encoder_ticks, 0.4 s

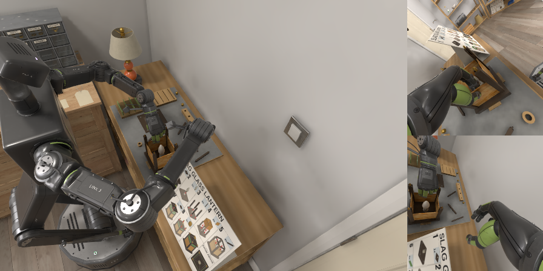R joints 114 59 -103 91 -65 62 159, 523 -262 343, 0 1 -100, 65 76 1, 41, tips 15 19 124, 24 75 126, 6 75 125, -10 41 66, -22 39 59. L joints 66 29 -80 98 89 -53 -34, 423 -24 124, 2 -8 -100, 6 99 -8, 0, tips 16 -40 124, 23 -54 125, 8 -53 125, -9 -41 57, -20 -38 54. Torso joints 431. Base. Camera 192 -756 1130, 36 51 -78, 86 -50 8
3340,2725,879,3080,1309,2758,3855,41,15,19,124,24,75,126,6,75,125,-10,41,66,-22,39,59,2798,2382,1138,3160,3066,1440,1656,0,16,-40,124,23,-54,125,8,-53,125,-9,-41,57,-20,-38,54,431,0,0,2048

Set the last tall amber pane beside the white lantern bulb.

3340,2724,879,3080,1309,2758,3854,41,14,19,124,24,75,126,6,75,125,-10,41,66,-21,39,58,2794,2381,1137,3157,3063,1443,1653,1,16,-37,124,23,-56,125,8,-55,125,-10,-41,57,-20,-39,54,431,0,0,2048
